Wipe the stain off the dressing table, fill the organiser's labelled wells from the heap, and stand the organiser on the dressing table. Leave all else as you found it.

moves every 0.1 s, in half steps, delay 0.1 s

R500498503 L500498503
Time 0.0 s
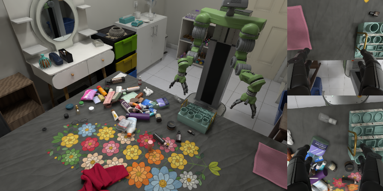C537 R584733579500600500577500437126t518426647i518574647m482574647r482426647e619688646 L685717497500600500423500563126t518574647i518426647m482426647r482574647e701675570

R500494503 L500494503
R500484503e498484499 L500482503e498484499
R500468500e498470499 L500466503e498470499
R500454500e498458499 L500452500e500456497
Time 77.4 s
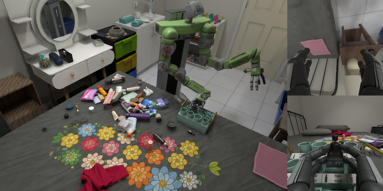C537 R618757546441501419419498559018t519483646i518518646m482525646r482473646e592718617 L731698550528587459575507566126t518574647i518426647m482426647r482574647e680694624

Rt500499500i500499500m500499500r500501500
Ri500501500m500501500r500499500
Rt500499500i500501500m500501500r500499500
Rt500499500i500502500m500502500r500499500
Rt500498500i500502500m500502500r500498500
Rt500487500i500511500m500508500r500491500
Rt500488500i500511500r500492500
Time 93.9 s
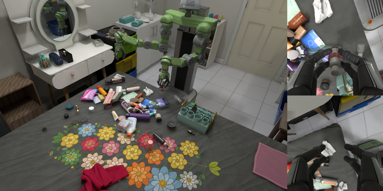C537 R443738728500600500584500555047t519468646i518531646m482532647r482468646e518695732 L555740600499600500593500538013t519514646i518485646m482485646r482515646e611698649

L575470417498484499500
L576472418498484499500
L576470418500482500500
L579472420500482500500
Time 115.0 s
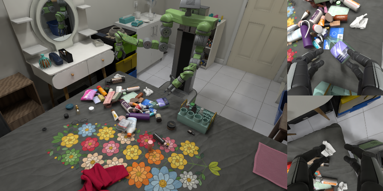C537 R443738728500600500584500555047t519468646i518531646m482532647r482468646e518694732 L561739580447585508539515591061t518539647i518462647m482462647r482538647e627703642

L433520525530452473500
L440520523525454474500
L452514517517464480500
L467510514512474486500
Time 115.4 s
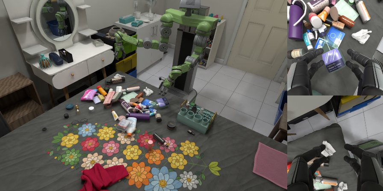C537 R443738728500600500584500555047t519468646i518531646m482532647r482468646e518694732 L546745586463592513503487599061t518539647i518462647m482462647r482538647e614696638

L484504507505484494500
L497500503501494498500
hold
L503498500
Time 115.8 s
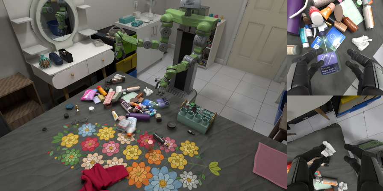C537 R443738728500600500584500555047t519468646i518531646m482532647r482468646e518694732 L542746587467593513493484598061t518539647i518462647m482462647r482538647e612695638

B501499501
B505495507
B512488519
B522479534
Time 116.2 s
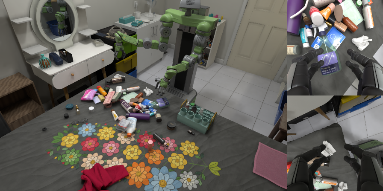C537 R443738727500600500583500555047t519468646i518531646m482532647r482468646e517694731 L543746586466593513493484598061t518539647i518462647m482462647r482538647e612695638

B531470547
B539464557
B544459565
B548456571
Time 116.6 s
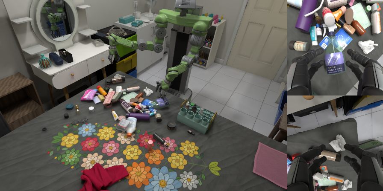C537 R427738703500600500576500565047t519468646i518531646m482532647r482468646e500694716 L544746575465593508480484597061t518539647i518462647m482462647r482538647e606696635

B549455574
B549456573
B547458569
B542462562
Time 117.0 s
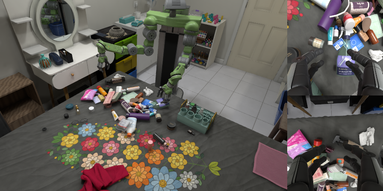C537 R407738658500600500560500580047t519468646i518531646m482532647r482468646e477694686 L548746558464593501461484591061t518539647i518462647m482462647r482538647e597695630

B535468552
B526475540
B517483527
B508492513
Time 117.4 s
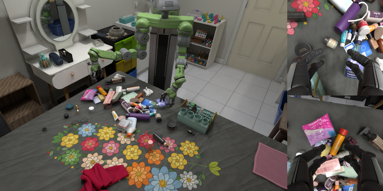C537 R399738622500600500547500588047t519468646i518531646m482532647r482468646e464694661 L554746545464593495447484583061t518539647i518462647m482462647r482538647e591696624

hold
hold
hold
hold
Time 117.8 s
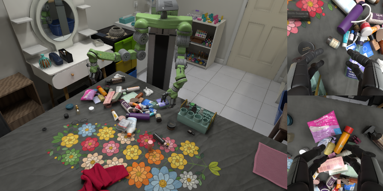C537 R399738617500600500545500589047t519468646i518531646m482532647r482468646e462694658 L556746544464593494445484582061t518539647i518462647m482462647r482538647e591696623

hold
hold
hold
hold
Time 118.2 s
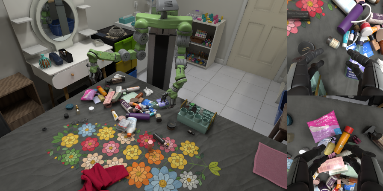C537 R399738617500600500545500589047t519468646i518531646m482532647r482468646e462694657 L556746544464593495445484582061t518539647i518462647m482462647r482538647e591695623

hold
hold
L497504497504490498500
L491508495509478495500
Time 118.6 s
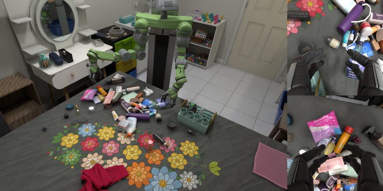C537 R399738617500600500545500589047t519468646i518531646m482532647r482468646e462694657 L556746544465593494445484582061t518539647i518462647m482462647r482538647e591695623

Re498498499 L485514490516464490500e482500477
L480518486519454487500e476500470
L474524484520446483500
L474524484518442481500
